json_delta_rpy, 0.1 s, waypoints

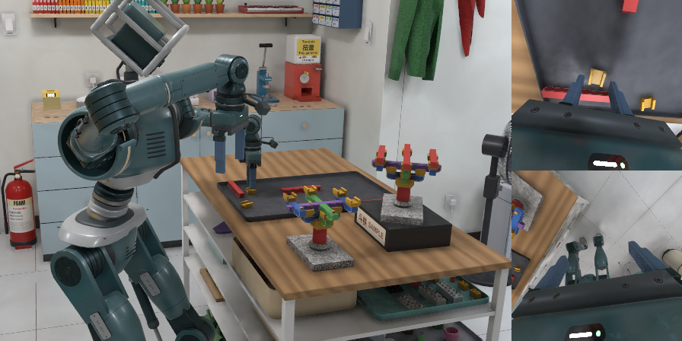R 378 -175 1143, 0 0 -100, 0 -100 0, 110. L 178 548 847, 0 -1 -100, 50 -86 1, 45. Base. Camera 885 -1493 1551, -31 91 -29, 95 33 2

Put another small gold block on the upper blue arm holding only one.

{"right": {"position": {"x": 0.2, "y": -0.1, "z": 0.7}}, "left": {"position": {"x": 1.3, "y": -0.7, "z": -7.0}, "rotation": {"roll": 0.0, "pitch": -0.3, "yaw": -0.5}}, "base": {"forward": 0.3, "left": 0.0, "turn_left": 0.0}}
